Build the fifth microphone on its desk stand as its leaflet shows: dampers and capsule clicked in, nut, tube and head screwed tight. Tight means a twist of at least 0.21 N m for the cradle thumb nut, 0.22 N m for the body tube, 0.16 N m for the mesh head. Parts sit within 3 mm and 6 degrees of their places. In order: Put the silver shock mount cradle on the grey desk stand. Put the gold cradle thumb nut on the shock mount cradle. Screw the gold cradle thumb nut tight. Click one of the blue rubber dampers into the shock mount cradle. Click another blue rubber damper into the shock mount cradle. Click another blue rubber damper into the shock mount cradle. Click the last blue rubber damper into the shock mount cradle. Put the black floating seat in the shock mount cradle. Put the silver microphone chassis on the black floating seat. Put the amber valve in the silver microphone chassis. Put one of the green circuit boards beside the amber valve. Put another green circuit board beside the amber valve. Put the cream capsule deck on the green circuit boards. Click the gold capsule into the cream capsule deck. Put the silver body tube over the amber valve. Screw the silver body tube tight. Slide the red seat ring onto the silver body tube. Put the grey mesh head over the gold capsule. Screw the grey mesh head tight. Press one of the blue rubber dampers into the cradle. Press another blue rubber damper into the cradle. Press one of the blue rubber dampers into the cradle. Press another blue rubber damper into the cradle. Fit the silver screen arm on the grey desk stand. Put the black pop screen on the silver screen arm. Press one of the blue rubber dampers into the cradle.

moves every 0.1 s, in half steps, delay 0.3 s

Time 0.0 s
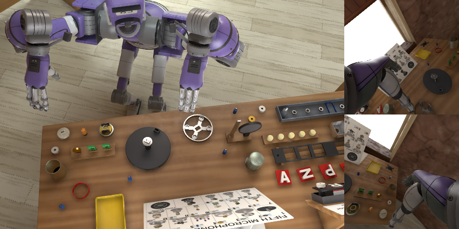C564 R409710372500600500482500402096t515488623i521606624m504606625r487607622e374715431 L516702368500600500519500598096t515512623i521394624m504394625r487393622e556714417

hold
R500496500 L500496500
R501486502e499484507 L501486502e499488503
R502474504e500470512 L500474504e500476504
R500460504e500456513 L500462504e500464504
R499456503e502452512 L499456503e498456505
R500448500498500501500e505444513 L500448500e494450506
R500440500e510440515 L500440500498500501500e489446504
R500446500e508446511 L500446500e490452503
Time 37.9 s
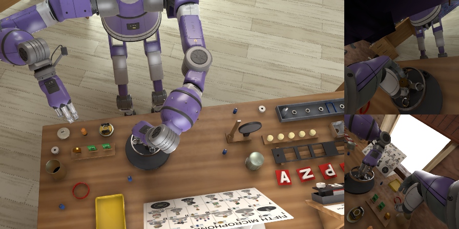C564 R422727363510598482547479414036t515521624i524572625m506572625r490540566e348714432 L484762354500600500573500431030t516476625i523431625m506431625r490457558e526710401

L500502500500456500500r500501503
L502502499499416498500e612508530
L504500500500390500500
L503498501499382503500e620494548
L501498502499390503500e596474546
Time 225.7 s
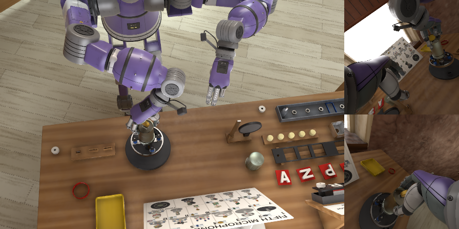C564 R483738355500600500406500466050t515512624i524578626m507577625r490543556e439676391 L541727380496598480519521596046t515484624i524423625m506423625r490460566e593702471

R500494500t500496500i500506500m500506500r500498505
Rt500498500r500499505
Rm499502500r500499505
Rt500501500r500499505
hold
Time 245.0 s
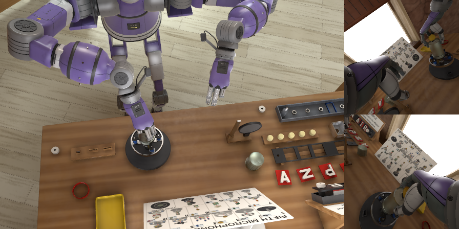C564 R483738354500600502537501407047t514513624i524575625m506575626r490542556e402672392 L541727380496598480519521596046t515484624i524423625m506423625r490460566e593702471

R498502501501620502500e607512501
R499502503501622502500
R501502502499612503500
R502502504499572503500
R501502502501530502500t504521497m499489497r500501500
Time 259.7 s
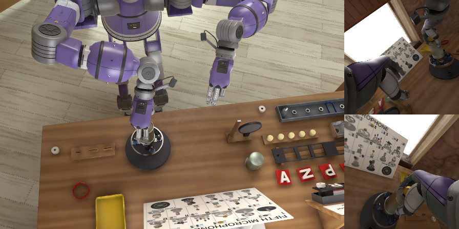C564 R484739354501600500474500403046t510515624i525574625m506576624r489543556e417673389 L541727381496598479519521596046t515484624i524423625m506423625r490460566e593702471

R499520503503532501500
R497520504501530502500e531504499
R496520502503520501500
R498520501503510501500
hold
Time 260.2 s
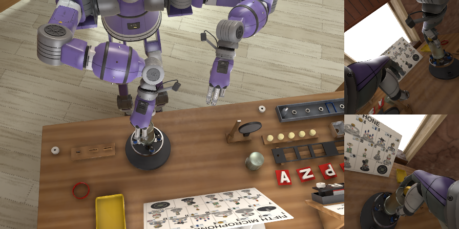C564 R484739354501600500459500409046t509515624i525574625m506577625r489543556e421674389 L541727380496598480519521596046t515484624i524423625m506423625r490460566e593702471

hold
R497520504503508501500
R497520504503514501500
R497520504503514501500
hold
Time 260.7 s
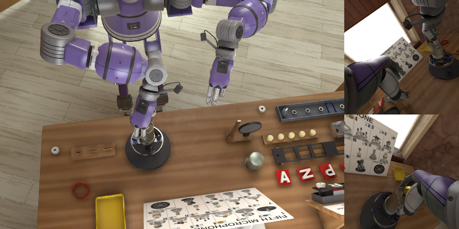C564 R484739354501600499453500412045t508515624i526574625m506577625r489543556e423673389 L541727381496598479519521596046t515484624i524423625m506423625r490460566e593702471

hold
R498520501503506501500
R498520501503512501500
hold
hold
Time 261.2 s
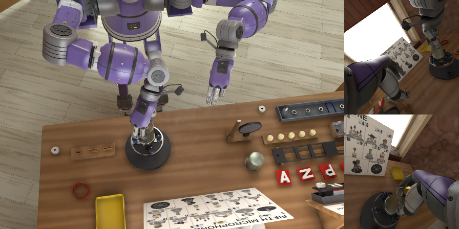C564 R484740354501600499447500415045t508515624i526574625m506577625r489543556e425674389 L541727380496598479519521596046t515484624i524423625m506423625r490460566e593702471

hold
R499516503503492501500
R499514503503482501500
R498514501503484501500
hold
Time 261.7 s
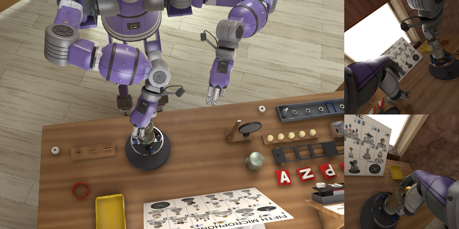C564 R484740354501600499445500416045t508515624i526574625m506577625r489543556e425674389 L541727380496598480519521596046t515484624i524423625m506423625r490460566e593702471

Rt506532492
hold
R501500497500500500500
hold
hold
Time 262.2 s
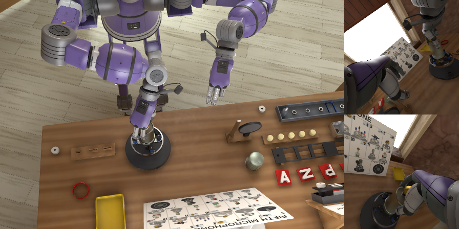C564 R484740354501600499452500412046t510515624i525574625m505577625r489543556e423674389 L541727380496598479519521596046t515484624i524423625m506423625r490460566e593702471

R500504500t505532492
hold
hold
R500500500
hold
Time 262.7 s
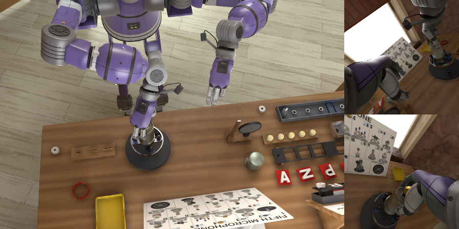C564 R484739354501600499452500412046t510515624i525574625m505577625r489543556e423674389 L541727380496598480519521596046t515484624i524423625m506423625r490460566e593702471

Rt504532492
hold
Rt503527494i498488497m501486496
R500508500t502512499i499495499m500494499
R498516501503500501500t501500500i500501500m499500500
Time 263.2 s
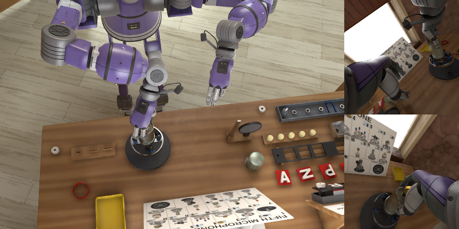C564 R484739354501600499452500412046t509515624i525574625m505577625r489543556e423674389 L541727380496598480519521596046t515484624i524423625m506423625r490460566e593702471

R499516503t501499500m500501500
Rt501499500i500502500m500502500
R500498500t500498500i500502500m500502500
R498488501t501496500i500505500m500504500r500500501
R500480500t503494500i499508500m501507500r500498505
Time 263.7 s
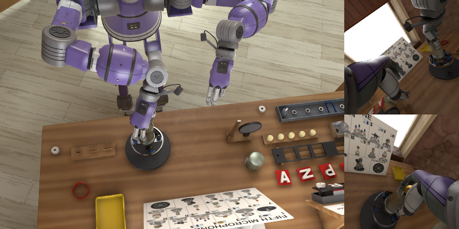C564 R484741354500600500452500412050t509513624i526577625m505579625r489543556e424675389 L541727380496598480519521596046t515484624i524423625m506423625r490460566e593702471

R500482500t504496500m501505500r500499505
R500488500t504499500i498503500m501502500r501499505
R500494500r501499505
Rr500499505
hold
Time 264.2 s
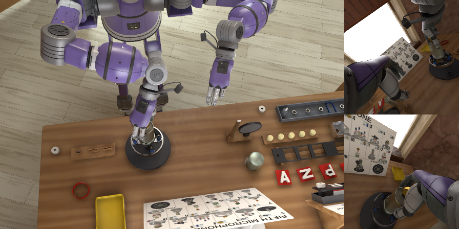C564 R484738354500600500452501412062t512508624i525585625m506585625r489541560e423674389 L541727380496598480519521596046t515484624i524423625m506423625r490460566e593702471

Rr500500502
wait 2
R500478500500498500500
R496456497500492500500
R487452493500470500500
R479468486501446502500e432484510
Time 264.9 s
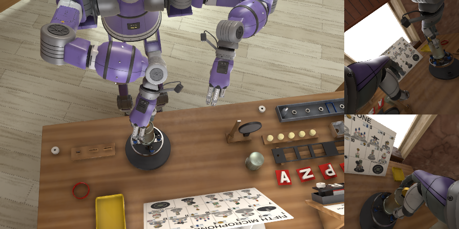C564 R484737354500600500452501412062t514508624i524585625m506585625r490540566e423673390 L541727380496598480519521596046t515484624i524423625m506423625r490460566e593702471

R473480483498434501500e419494510
R472488481498432501500e414506510
R469494481500438500500e416518509
R468494479500448500500e428520510
R478498485499468498500e454516507
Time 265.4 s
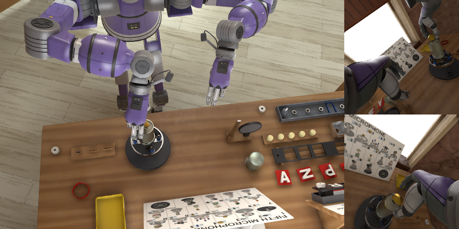C564 R479728351499600500489500401062t514508624i524585625m506585625r490540566e407670392 L541727380496598480519521596046t515484624i524423625m506423625r490460566e593702471

hold
R500500500500498500500
hold
hold
Rt501500501
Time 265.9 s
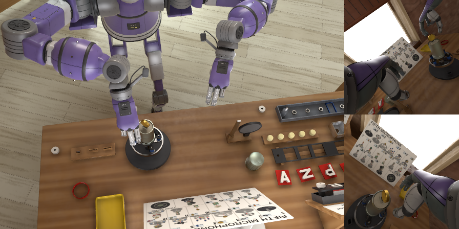C564 R474728348500600500520500402062t514508624i524585625m506585625r490540566e397673393 L541727380496598480519521596046t515484624i524423625m506423625r490460566e593702471

Rt501498501i499503501m500495499
Rt501492501i497510501m499479490
Rt500485500i494515500m499465472
Rt500483498i494515498m500467457
Rt500487498i495511498m502481465
hold
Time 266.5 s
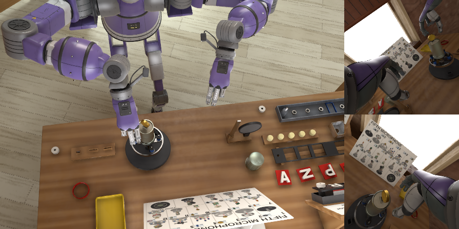C564 R474727348500600500519500402063t515503625i522592626m505570619r490540566e397673393 L541727380496598480519521596046t515484624i524423625m506423625r490460566e593702471

Rm500498493
Rm500500495
Rm500500496
hold
hold
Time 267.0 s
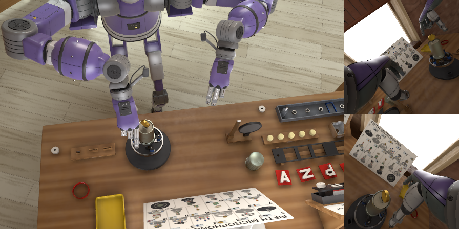C564 R474727348500600500519500402072t515487623i516606624m506543577r490540566e397673393 L541727380496598480519521596046t515484624i524423625m506423625r490460566e593702471

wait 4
R482518487502502495500t500505502i499490502
R458536473503504489500t500510502i499489502
R431556458505508479500t500511501
R417568448503512469500t500506500i500495500e416564521
R407578442504514461500t500503500i500496500e408572532
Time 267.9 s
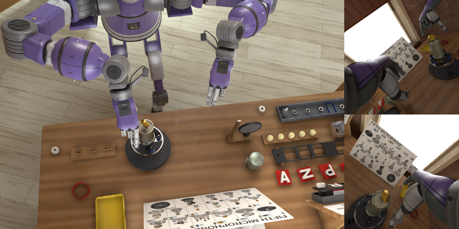C564 R472730346502600500519500402067t515490624i515600625m506544574r490540566e393676394 L541727380496598480519521596046t515484624i524423625m506423625r490460566e593702471

R405578443504514457500i501500500e417568536
R402580442505516454500t500510501i500493501m500500499r500500499
R401582440503518451500t500502500i500499500m499500500r500499500
R404584441501518452500t500504500i500495500m500500499r500500499
R408582443498516455500t500515500i501485500m500500497r500500498
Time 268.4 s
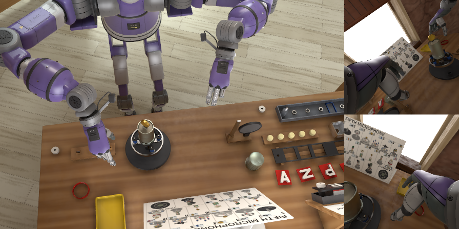C564 R452747333532595503508500400054t515499625i515593626m506544574r490540566e372693401 L541727380496598480519521596046t515484624i524423625m506423625r490460566e593702471

R412580448497516461500t500502500i500499500m501500500r500501500
R418578449497514465500t500495499i500506499r500500501
R434574459496512472500t500490499m500500502
R454566470497508481500
R478542485499506489500i500502500
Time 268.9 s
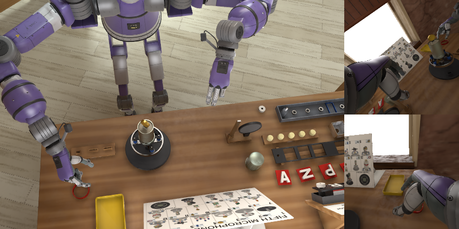C564 R432766319563577498495501400035t515512625i515580626m506544572r490540564e366708407 L541727380496598480519521596046t515484624i524423625m506423625r490460566e593702471

R493516495
hold
hold
hold
hold
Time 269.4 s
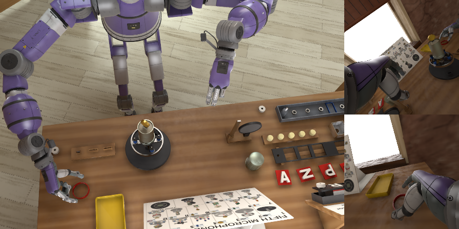C564 R421778312574567492489501401051t515502624i515591625m506544574r490540566e368724408 L541727380496598480519521596046t515484624i524423625m506423625r490460566e593702471

hold
R502516499498500501500
R502530499
R501534502
R500526500499500498500
hold
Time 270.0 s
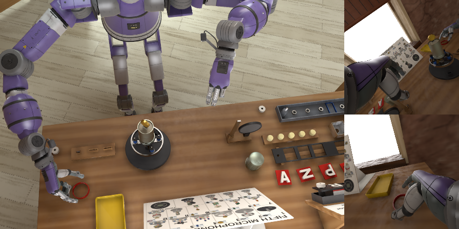C564 R422779312574567492489500401051t515502624i515592625m506544574r490540566e368725408 L541727380496598480519521596046t515484624i524423625m506423625r490460566e593702471

R500506500500500500500
hold
hold
hold
Rt500506500i500495500
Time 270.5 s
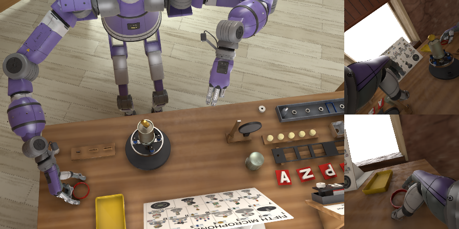C564 R422785312574567491489500401051t515502624i515592625m506544574r490540566e370729408 L541727380496598480519521596046t515484624i524423625m506423625r490460566e593702471

hold
Rt499506500i500495500
Rt499505500i500495500
Rt499505500i500495500
Ri500495500
Rt499504500i500495500
Rt499501500i500499500
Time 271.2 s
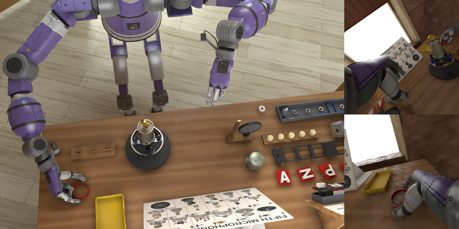C564 R422785313574567492489500401042t516508624i515585625m506544574r490540566e370729408 L541727380496598480519521596046t515484624i524423625m506423625r490460566e593702471

Rt499505500i500495500m500500499r500500499
Rt500510499i501491499m500500497r500500497
Rt500512499i501489499
Rm500500497r500500497
R500492500t500513499i501488499m500500497r500500497
R500476500m500500497
R505446502m500500497r500500497
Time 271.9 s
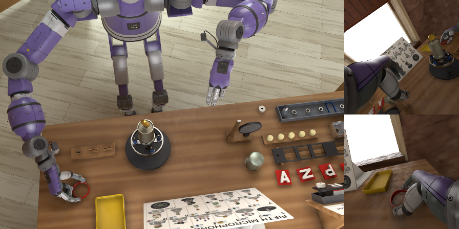C564 R422785313574567492489500401036t516511624i515581625m506544571r490540563e370729408 L541727380496598480519521596046t515484624i524423625m506423625r490460566e593702471

R511420508e473436501
R527400517m500500497r500501497e468414504
R546392530e470402507
R561402542m500500497r500501498e480404504
R569412547e489416504
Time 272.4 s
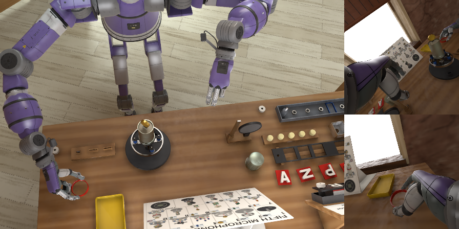C564 R423772313574567491489500401036t516511624i515580625m506544567r490540559e365717409 L541727380496598480519521596046t515484624i524423625m506423625r490460566e593702471

R574428553502498499500e492446507
R583428557m500501499r500501499e493472508
R587430560e497486504
R593426561e506486494
R594426563e513484486
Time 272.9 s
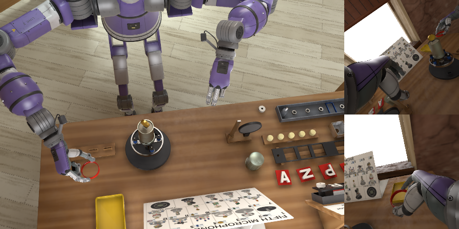C564 R438751323574567491489499401036t516511624i515580625m506544564r490541557e362700410 L541727380496598480519521596046t515484624i524423625m506423625r490460566e593702471

R593428561e525480475
R593428561e532472471
R596426564e542462464
R590438560
R576482552
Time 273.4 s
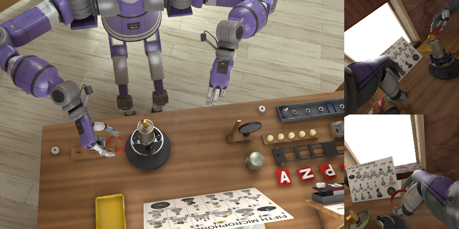C564 R463731341574567492489500401037t516511624i515580625m506545563r490542556e366695406 L541727380496598480519521596046t515484624i524423625m506423625r490460566e593702471

R558516539
R530542522
R508544507
R501530502e499512498
R500512500
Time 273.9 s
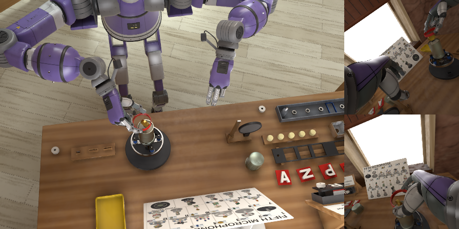C564 R482725354574567492489500401037t516511624i515580625m506545563r490542556e376693398 L541727380496598480519521596046t515484624i524423625m506423625r490460566e593702471

hold
hold
hold
hold
hold
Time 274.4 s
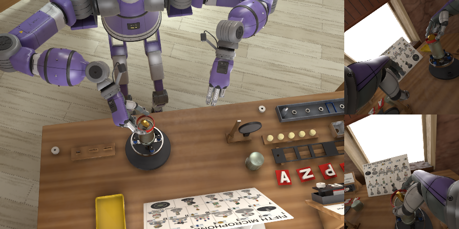C564 R483730354574567492489500401037t516511624i515580625m506545563r490542556e376695398 L541727380496598480519521596046t515484624i524423625m506423625r490460566e593702471

hold
R500506500
R499510498
R499512498
R499512498
R499512498t502513499r500501500
R500512500
R500512500
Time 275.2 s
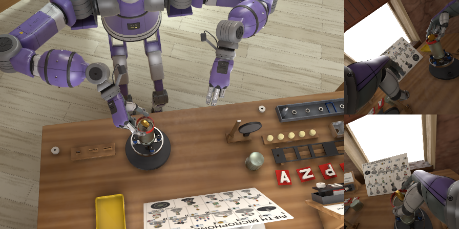C564 R482731354574567492489500401037t516511624i515580625m506545563r490542556e376696398 L541727380496598480519521596046t515484624i524423625m506423625r490460566e593702471

R500512500
R500512500
R500510500
hold
hold
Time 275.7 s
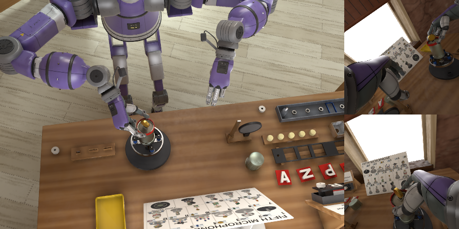C564 R482735354574567492489500401037t517511624i515580625m506545563r490543556e376698398 L541727380496598480519521596046t515484624i524423625m506423625r490460566e593702471

hold
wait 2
R500514500
R500530500
R500540500e505516497
R500540500t499513499
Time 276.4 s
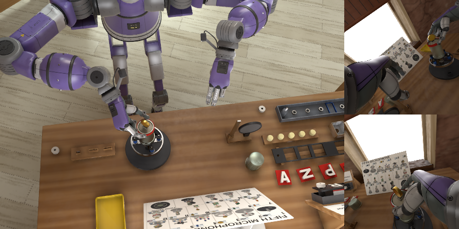C564 R482736354574567492489500401037t517511624i515580625m506545563r490543556e376698398 L541727380496598480519521596046t515484624i524423625m506423625r490460566e593702471

R500538500
R500540500
R500538500
R500536500
R500528500
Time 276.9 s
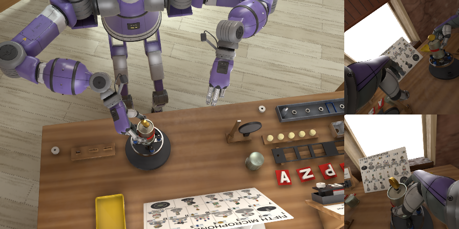C564 R482745354574567492489500401036t516511624i515581625m506545563r490543556e377703397 L541727380496598480519521596046t515484624i524423625m506423625r490460566e593702471

R500520500
hold
hold
hold
hold
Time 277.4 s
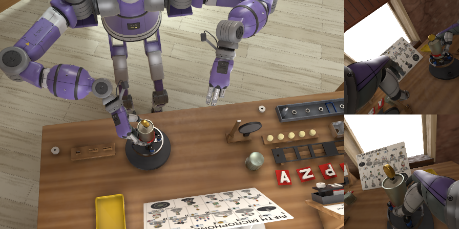C564 R482753354574567492489500401036t516511624i515581625m506545563r490543556e377709397 L541727380496598480519521596046t515484624i524423625m506423625r490460566e593702471

hold
Rt501513499
hold
Rt501506500i500494500 L510502490500498500500t500505500i500494500m500494500
Rt499500500i500499500 L530506472502494499500t500511500i500489500m500488500
Rt500499500i500501500 L555514447504488500500i500489500m500489500
Rt499498500i500501500 L578518426506480499500
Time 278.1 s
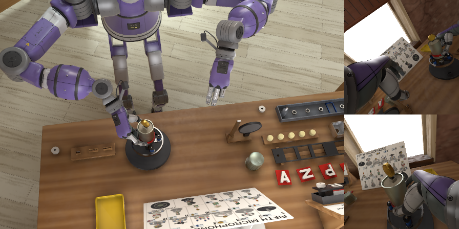C564 R482753354574567492489500401037t516511624i515581625m506545563r490543556e377709397 L541727380496598479519521596048t515485624i524422626m506422625r490460566e593702471

Rt500498500i500502500 L590520414509474500500
Rt500497500i500503500 L596522409511470499500
R488490502t500493500i500509500m500499504r500498504 L594524410511468499500
R468470504m500499507r500499505e469474519 L593526408511466499500e476504427
R445448507499496507500i500505500m500498507r500499505e454450532 L587540414509466500500
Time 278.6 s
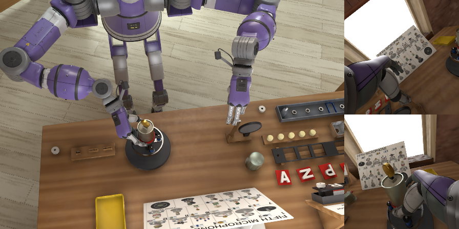C564 R482753354574567492489500401041t516508624i515583625m506545563r490543556e377709397 L559731364498599485504515599069t515495624i524411626m506411625r490460566e592704463

R425432509497488520500m500500506r500499505e441428546 L582562421509466500500
R406432512492478536500m500500504r500499505e435418561 L567590436509468500500
R392442516488468550500t499500500m500501503r500499504 L548608454507470501500
R386452517482464558500 L527606474504476500500
R382462521476462561500 L514598488504482500500
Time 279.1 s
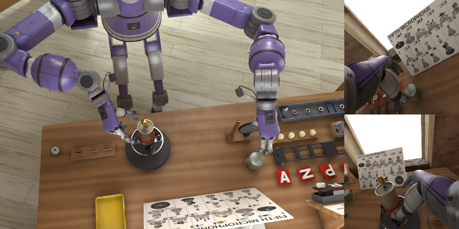C564 R467741356565576495497496400051t516502624i515591626m506543572r490541564e365696407 L583746342500600497473503596069t515495624i524411626m506411625r490460566e584708441

R384464522473462558500 L504562495502490499500
R380466522471462555500 L501528497
R391470521474468544500 L500506500
R409476518481478531500
R440484512487488518500
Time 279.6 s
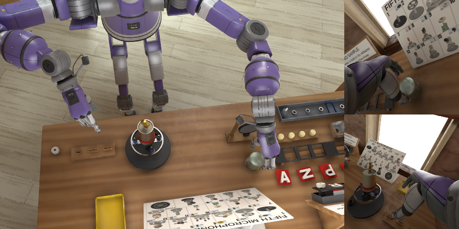C564 R439732360528596491530483406051t515502624i515591626m506544574r490541566e354690423 L586765338500600501460499592069t515495624i524411626m506411625r490460566e580715436

R472492504
hold
R499502498501500502500
hold
hold
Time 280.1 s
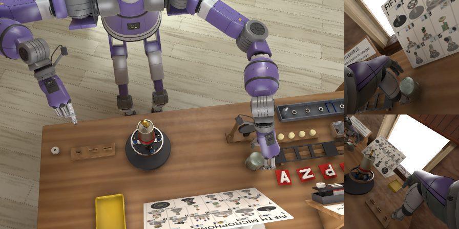C564 R422727363511598481546478414051t515502624i515591626m506544574r490541566e346697438 L587765338500600500460500592069t515495624i524411626m506411625r490460566e580715436

hold
hold
L499524498
L499546498
L500550500
L500534500
